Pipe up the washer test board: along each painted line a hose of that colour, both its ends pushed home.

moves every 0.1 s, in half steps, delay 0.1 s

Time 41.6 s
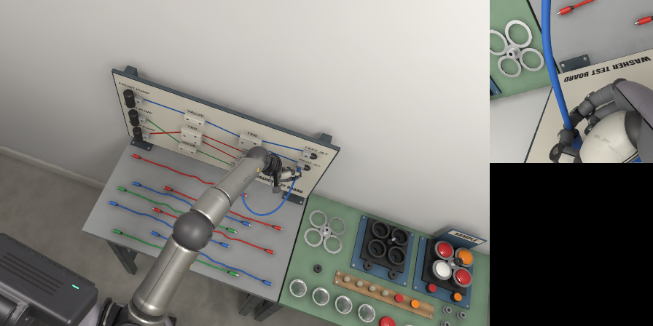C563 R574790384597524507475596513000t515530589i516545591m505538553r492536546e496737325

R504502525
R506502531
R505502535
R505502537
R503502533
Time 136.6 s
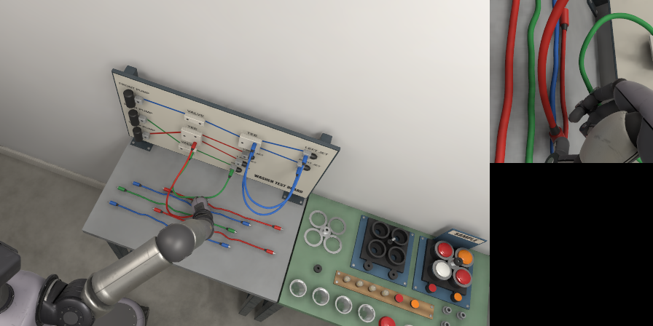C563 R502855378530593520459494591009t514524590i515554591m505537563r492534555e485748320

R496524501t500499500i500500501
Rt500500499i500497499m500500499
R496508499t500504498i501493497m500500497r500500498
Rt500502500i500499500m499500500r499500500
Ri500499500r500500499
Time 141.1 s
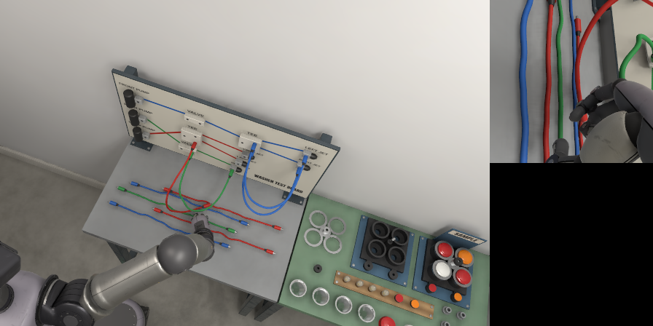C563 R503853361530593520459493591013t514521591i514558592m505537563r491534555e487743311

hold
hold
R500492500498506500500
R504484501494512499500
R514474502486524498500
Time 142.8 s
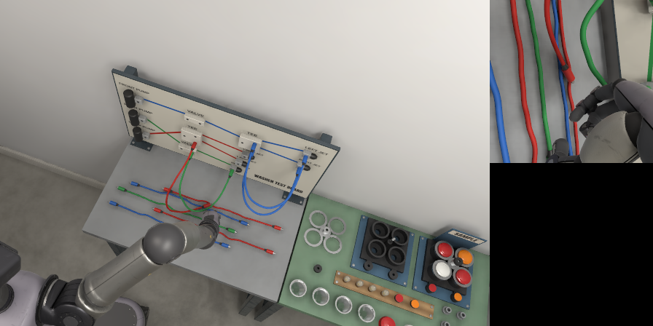C563 R512846360534594495487509599013t514521591i514558592m505537563r491534555e480735316

R476512511504484503500
R465520529507472505500e534530475
R461524547511464508500
R464522563513460508500
R473518575513462506500
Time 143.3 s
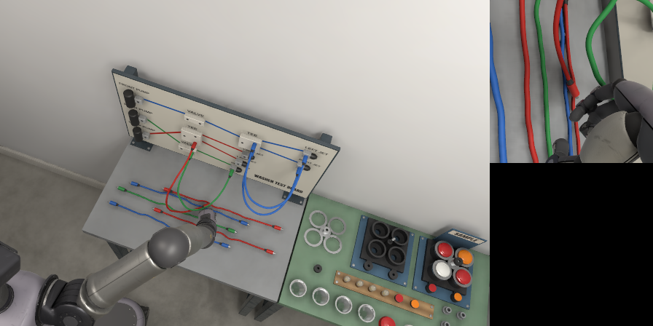C563 R507849364531595503473505596013t514521591i514557592m505537563r491534555e486741311

R478512580510474503500
R480508580i500501500
R482504568
R485502550
R490502529
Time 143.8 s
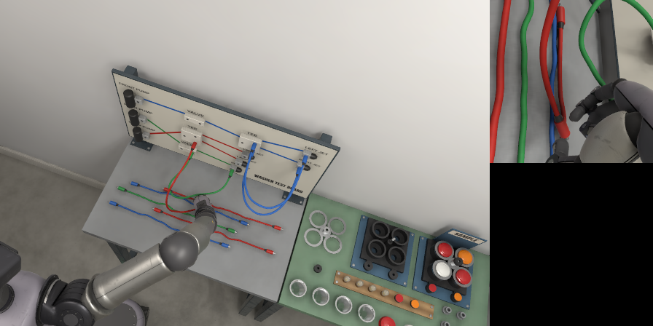C563 R503852379528595512460500592014t514521591i514558592m505537563r491534555e487747316

hold
R497498504500500500500
hold
hold
hold
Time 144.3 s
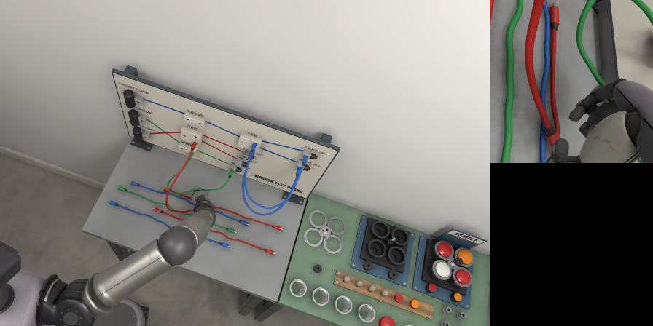C563 R502852382528595512460500591014t514521591i514558592m505537563r491534555e486748318

R498506500t500503500i500496500
R496512499t500503499i500497499m500500499
R496522497t500503500i500497500e510522498
R494526497t501503499i501497499e512526498
R496526497t501501500i500499500e512526498
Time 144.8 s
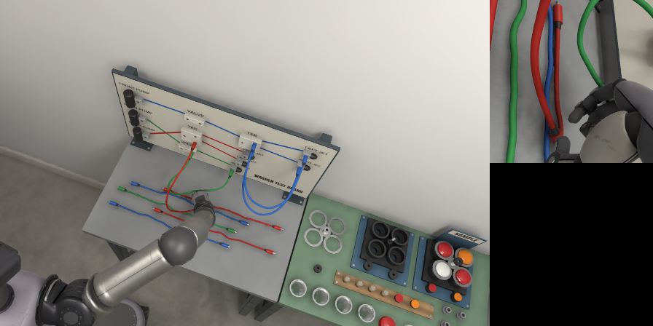C563 R502855382528595512460500591009t514524590i515554591m505537562r491534555e487750318

R496520497t500501499i500497499e508520499
Rt500499501i500501501m500500501e504512503
hold
hold
R496500499t500504500i500496500
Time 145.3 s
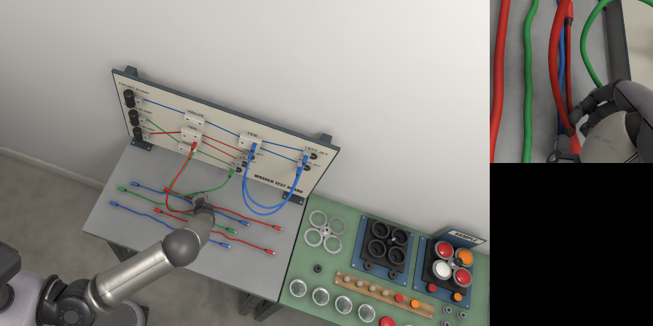C563 R502857381528595512460500592008t515524591i515554592m505537563r491534555e488752318

Rt500505500i500495500
Ri500495500
Ri501495500
Rt500502500i501495500
Ri501495500
Rt500502498i500496498m500500499
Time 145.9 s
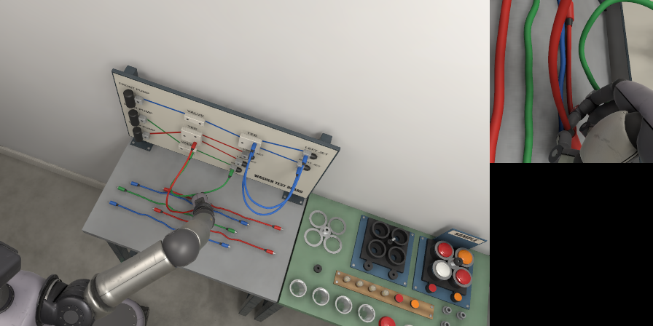C563 R502857381528595512460500591000t515529591i516547592m505537563r491534555e488752318

Rt501507496i501492496m500500497r500500498
Rt501511494i502490493
Ri502490494m500500497r500500497
Rm500500497
Rr500500498
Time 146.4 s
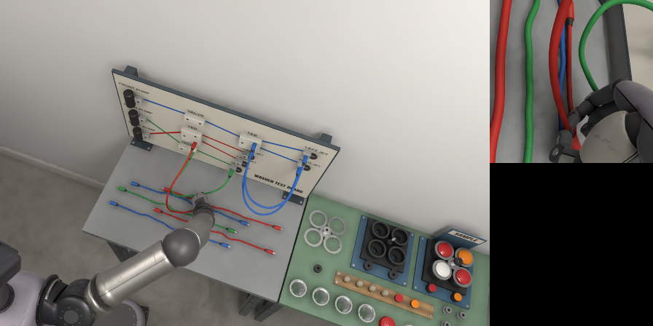C563 R502857381528595512460500591000t515530590i516545592m505537559r491534553e488752318

Rt501511495m500500497r500500498
Ri501490494r500500498
Rm500500497r500500498
R498496498t501513493i502488492r500500498
R500490488500500502500t501514492i501486491m500500498r500501498
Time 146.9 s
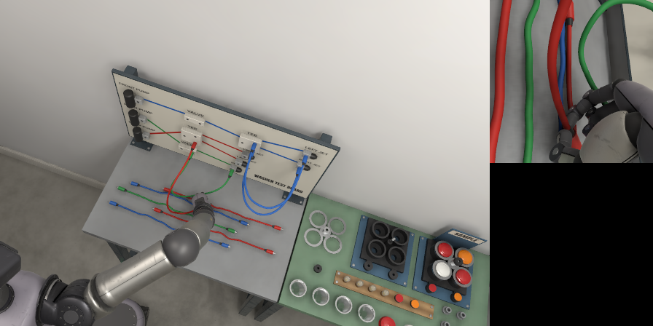C563 R502857381528595512460500591000t515530590i517545592m505537555r491534550e488752318

R502484472501502504500t501515492i502486491m500501498r500501498
R509474439502500502500
R516468405503498496500r500501499
R525468372498488484500e511450413
R532474351494478469500e501448421
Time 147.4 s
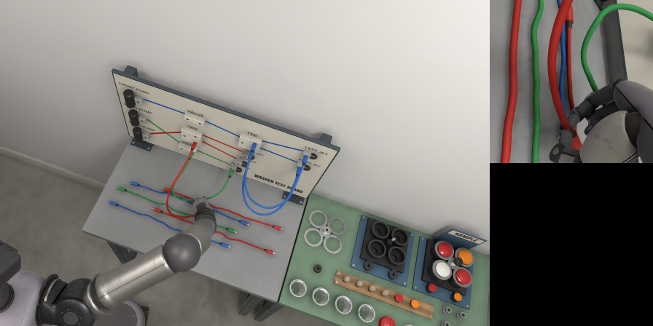C563 R504854372527595513459499591000t515530590i516545592m505538553r491535548e490747309

R538482352487470454500e487444452
R542484369478464442500e471444492
R542478407467464436500
R542466446459466435500
R539450494450470438500
